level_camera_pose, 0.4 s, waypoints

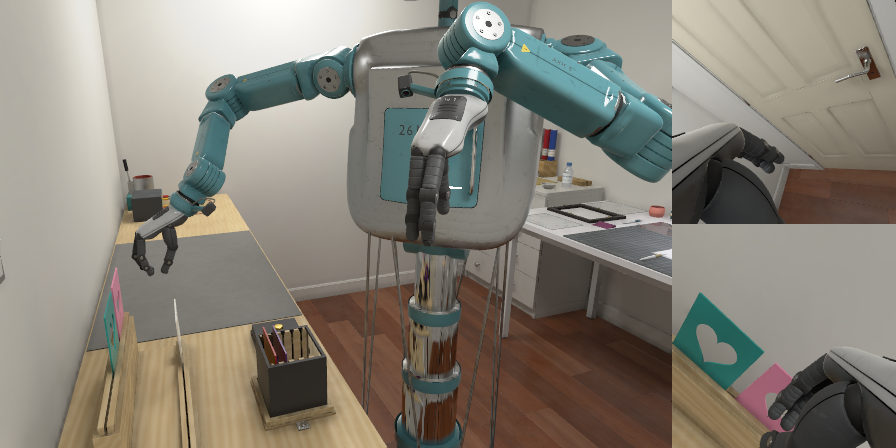R -389 376 963, -6 100 -2, -94 -6 -33, 12, tips 15 33 124, 21 60 126, 4 61 125. L 109 146 528, 0 100 0, 42 0 91, 96, tips 15 12 123, 21 -106 124, 4 -106 125. Base. Camera 635, 0 28 96, 100 1 0
R403594491494600498406494467012t500500500i500500500m500500500 L527537382500600500542500591096t500500500i500500500m500500500 B500500500

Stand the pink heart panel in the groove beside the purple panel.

R381592492495600497406495467013t500501500m500500499
